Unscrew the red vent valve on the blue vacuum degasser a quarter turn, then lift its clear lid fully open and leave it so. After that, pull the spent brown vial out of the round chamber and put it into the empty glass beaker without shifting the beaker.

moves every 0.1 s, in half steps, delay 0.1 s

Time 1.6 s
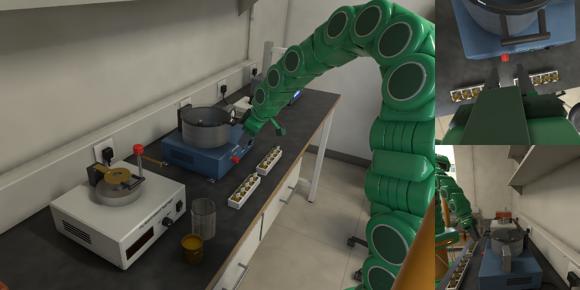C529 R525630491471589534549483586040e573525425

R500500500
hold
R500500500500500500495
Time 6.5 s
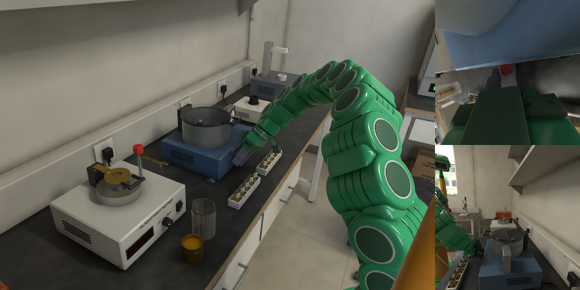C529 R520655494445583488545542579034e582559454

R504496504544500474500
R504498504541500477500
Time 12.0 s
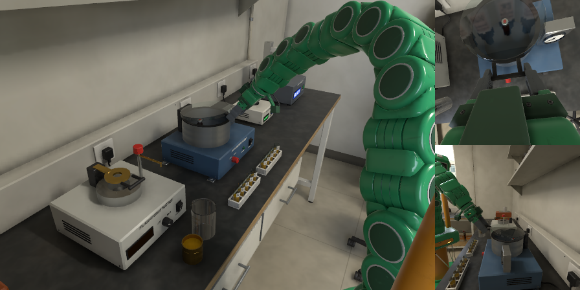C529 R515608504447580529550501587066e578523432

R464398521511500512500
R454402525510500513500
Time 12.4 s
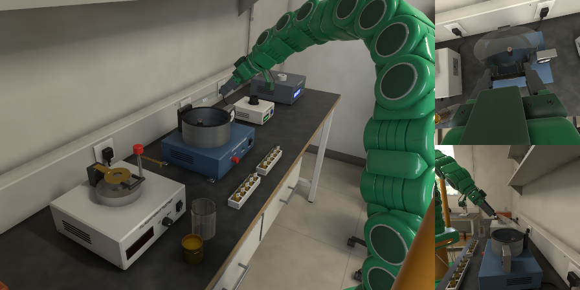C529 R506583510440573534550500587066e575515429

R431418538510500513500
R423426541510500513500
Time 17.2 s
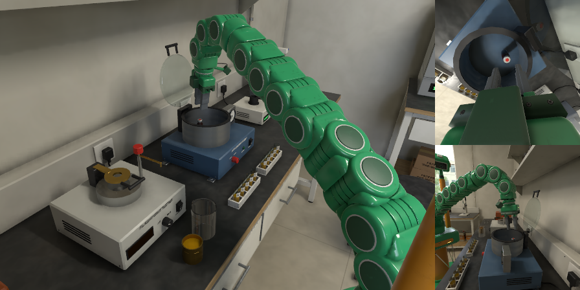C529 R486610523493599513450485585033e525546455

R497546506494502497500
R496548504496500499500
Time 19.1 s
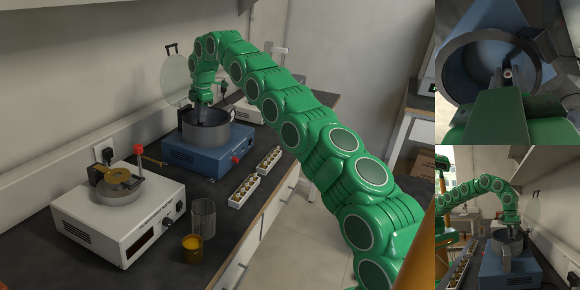C529 R485622524495599510450489586022e523553459

R499408499513500507500
R500404494517500509504
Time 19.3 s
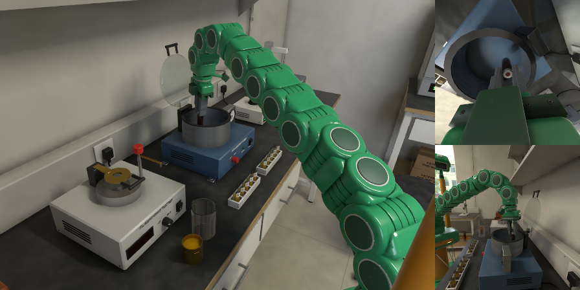C529 R485613524493599513450485586022e525547456

R500428475513500507500
R502460453506500503500
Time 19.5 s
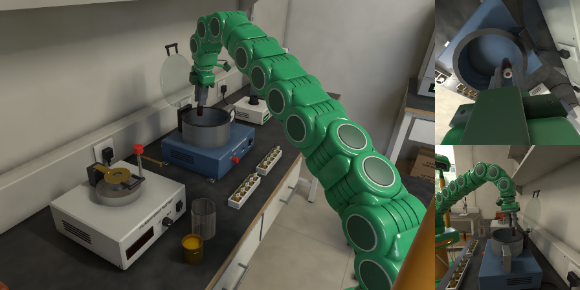C529 R485603523489598519451478584022e527538450

R504474438503500500500
R504486421
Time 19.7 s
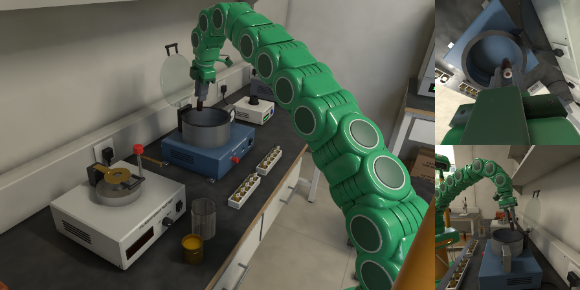C529 R486599517488597521451476584022e528530442

R505496410496500499500
R505498401494500497500
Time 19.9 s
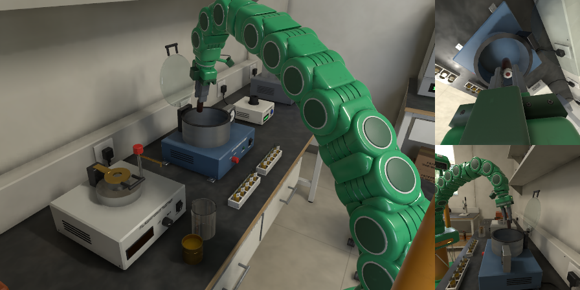C529 R486599508488597522451475584022e529523433

R503500397493500496500
R502502395493500496500
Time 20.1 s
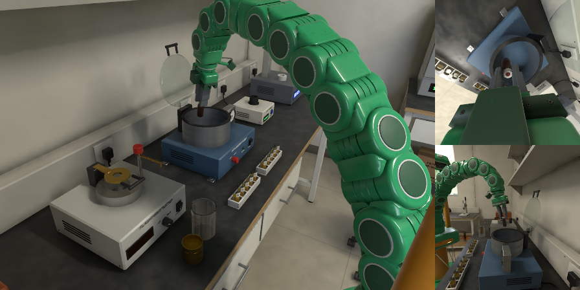C529 R487599497489597520451477584022e530518424

R502500395493500496500
R503502394492500497500
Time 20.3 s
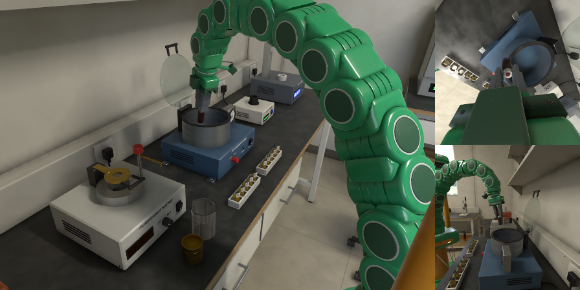C529 R488599485490598519451479585022e530514415

R505500395492500497500
R503502394493500496500
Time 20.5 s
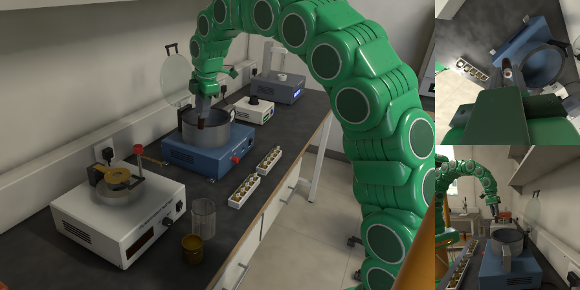C529 R489600474491598516451481585022e531511406

R502502395493500496500e493480418
R502502395493500496500
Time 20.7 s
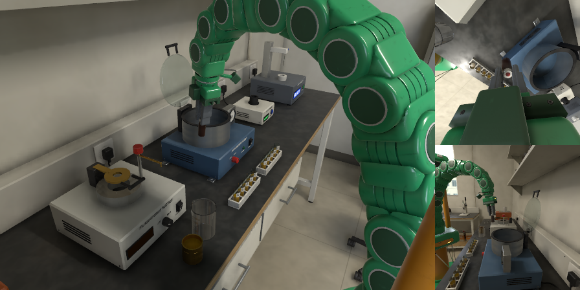C529 R490600465492598515451482585022e531509402

R503502394493500496500
R502502393493498496500
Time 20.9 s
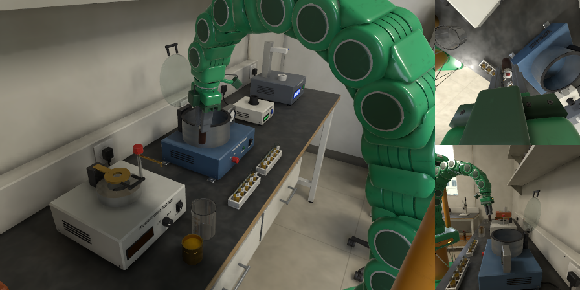C529 R491601450493599513451485586022e531506388

R503500394492498497500
R502502395492500497500
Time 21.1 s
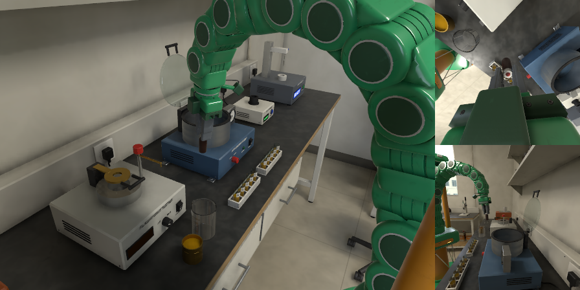C529 R492601439494599512450487586022e532505379

R502506395493500496500
R500530408493500496500
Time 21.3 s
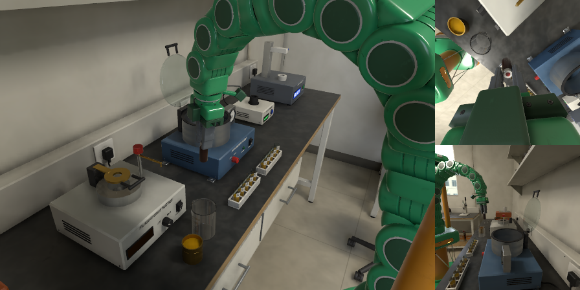C529 R493601427495599510451489586022e533504370

R499558429490500496500e479520473
R501576458489498494500e472532505
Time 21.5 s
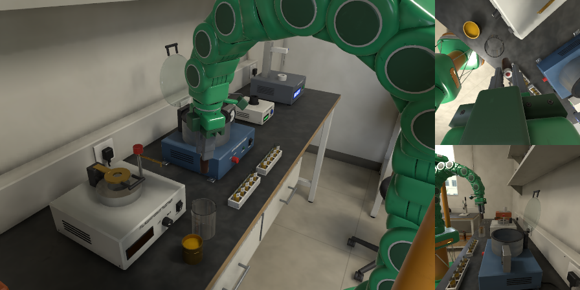C529 R493606418496600507451492587022e531506367

R500578483490498496500e470534529
R499562496492500497500
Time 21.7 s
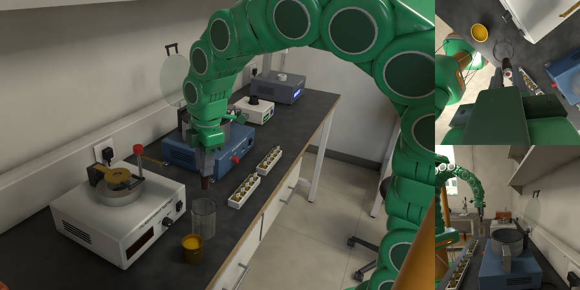C529 R493615414499600503450497586022e528510369

R500540500
R500518500
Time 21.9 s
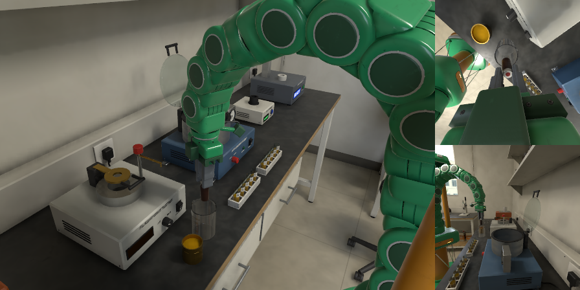C529 R493620414500600501450499587022e527511371

R501504499500500500500
hold
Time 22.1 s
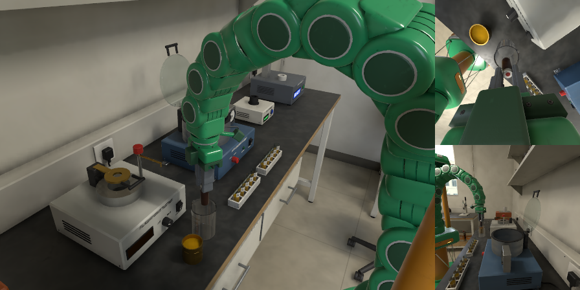C529 R493623414500600501450499587022e526512372

hold
R499516499
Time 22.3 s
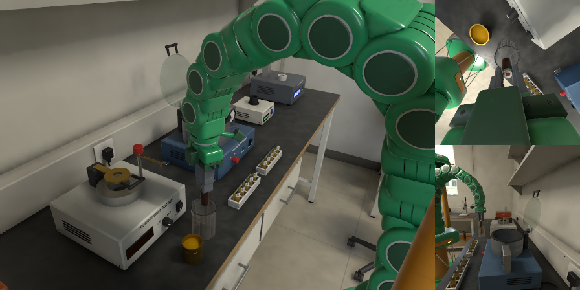C529 R493623414500600500450500587022e526512372

R499536496
R500550497
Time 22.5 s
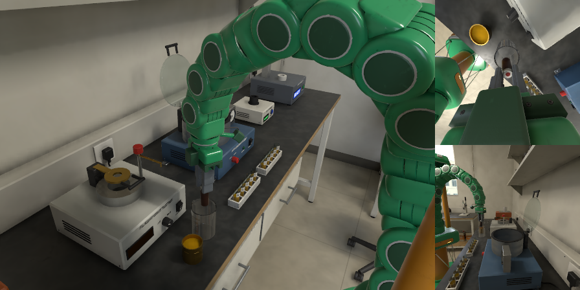C529 R493625414500600500450500587022e525514373

R500558500
R497562500
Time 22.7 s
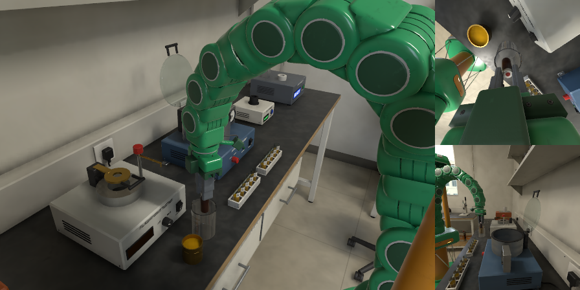C529 R493631414500600500450500587022e523517376

R499560499
R500546500
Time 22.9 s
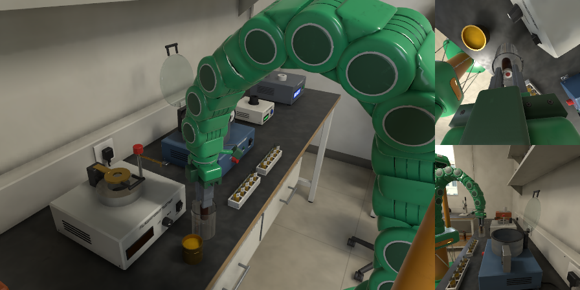C529 R493638414500600500450500587022e520521378

R503530500
R500514500
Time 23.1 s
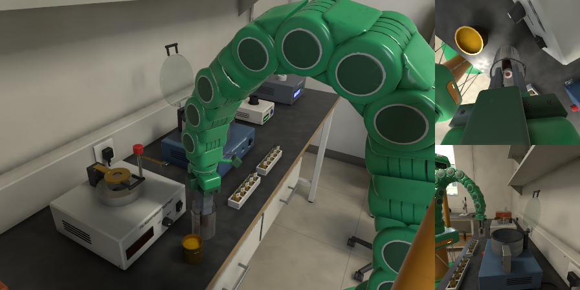C529 R493643413500600500450500587022e519523380

hold
R500498500
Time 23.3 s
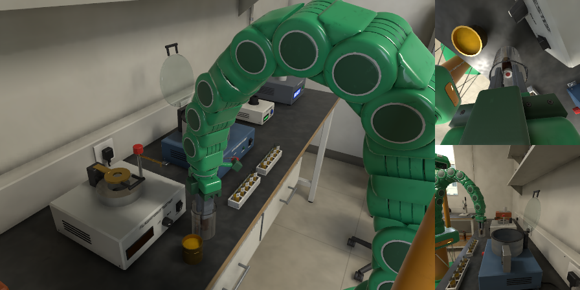C529 R493644413500600500450500587022e519523380

hold
R500500500
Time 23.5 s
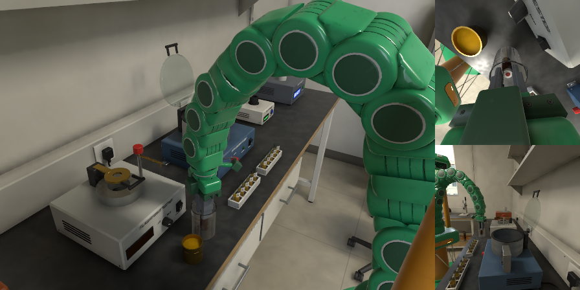C529 R493644413500600500450500587022e519523380

R499508501
R499518501
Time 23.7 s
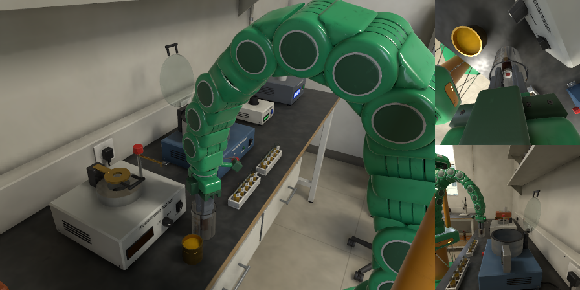C529 R493645413500600500450500587022e519524380

R500518500
R500514500500500500510
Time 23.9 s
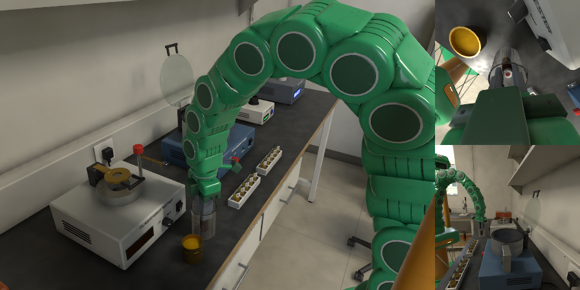C529 R493647414500600500450500587022e518525381

R500508500500500500503
hold
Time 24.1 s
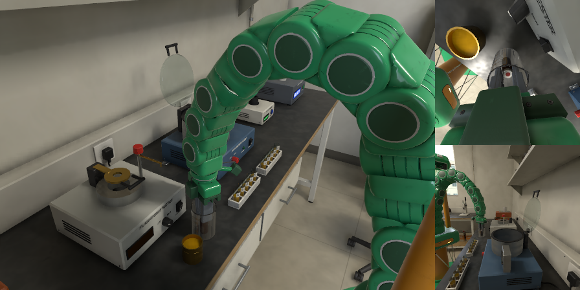C529 R493648414500600500450500587028e517526382

hold
hold
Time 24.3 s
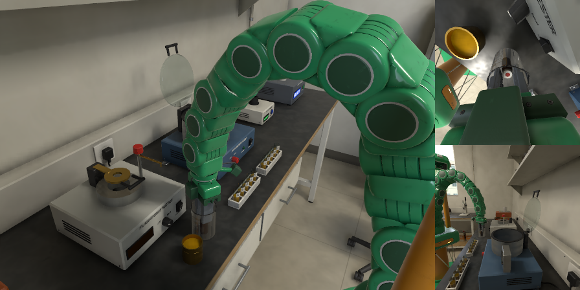C529 R493648414500600500450500587025e517526382

hold
hold
R500490500
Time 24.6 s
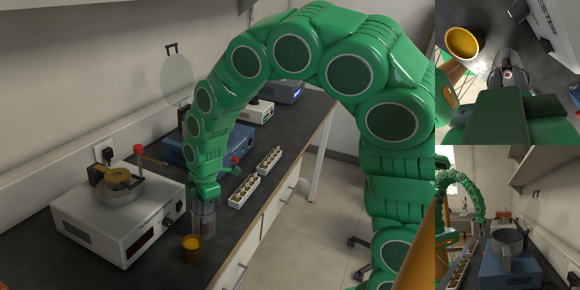C529 R493648414500600500450500587025e517526382

R500478500
R500464500
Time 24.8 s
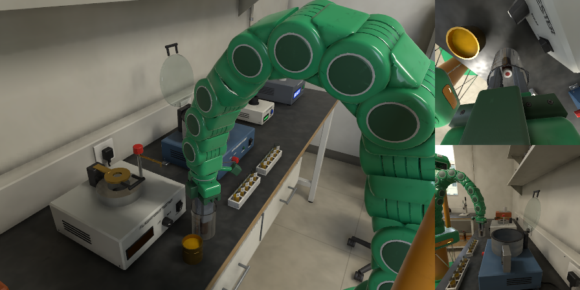C529 R493646414500600500450500587025e518524381

R500452500
R500434500e516466471
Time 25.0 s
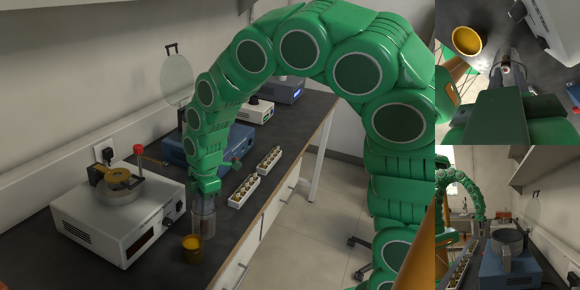C529 R493641414500600500450499587025e520521379

R500420500499500499540
R503416500499500499540
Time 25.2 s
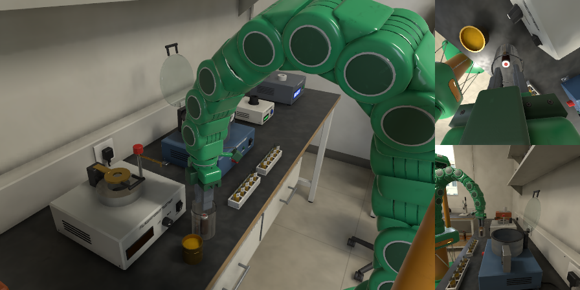C529 R493632414500600501450499587027e523517375

R501422499499500499540
R500436500500500500540
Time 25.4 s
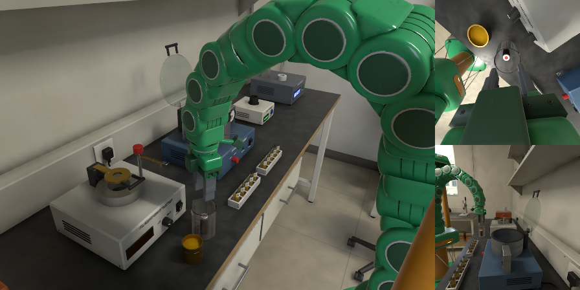C529 R493625414500600500450500587049e524514373

R501456499500500500538
R501478501
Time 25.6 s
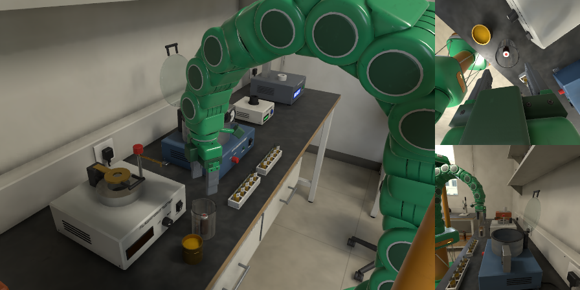C529 R493619414500600501450499587078e527511371

hold
hold
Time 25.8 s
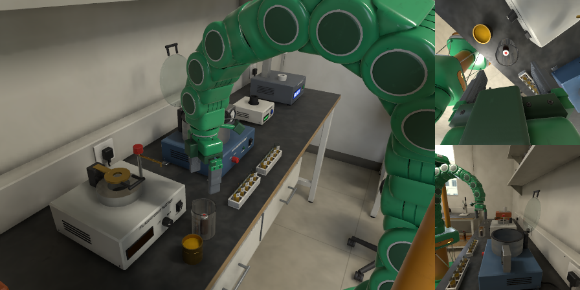C529 R493617414500600501450499587094e528510370

hold
hold
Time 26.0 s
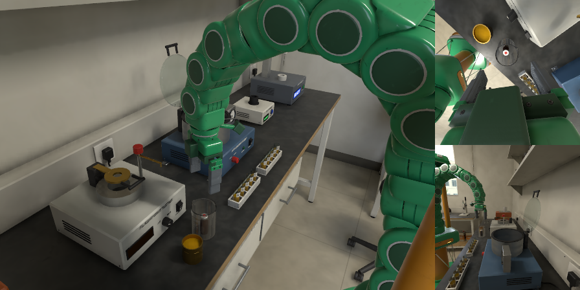C529 R493617414500600501450500587094e528510371

hold
hold
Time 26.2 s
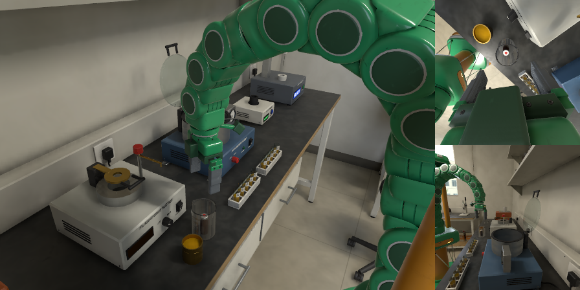C529 R493617414500600501450500587094e528510371

hold
hold
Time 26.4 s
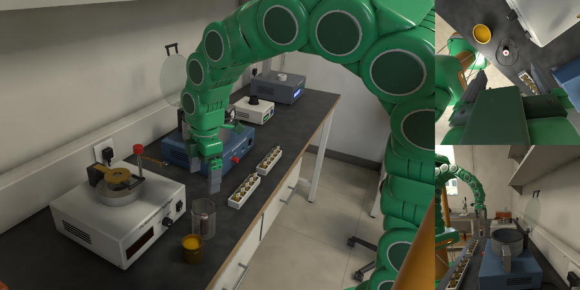C529 R493617414500600501450500587094e528510371

hold
hold
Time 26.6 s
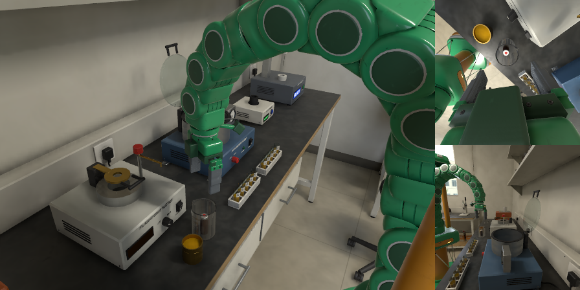C529 R493617414500600501450500587094e528510371

done
